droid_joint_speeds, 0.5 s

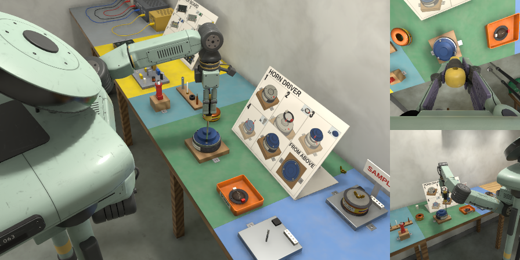R joints -70 115 76 94 63 101 4, 686 144 235, 0 0 -100, -55 -83 0, 31. Torso joints 618. Base. Camera -5 -594 924, 51 60 -62, 76 -65 0

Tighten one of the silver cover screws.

[0.00, 0.01, 0.02, -0.02, -0.01, -0.01, -2.21, 1.00, -0.002, 0.000, 0.000, 0.000]
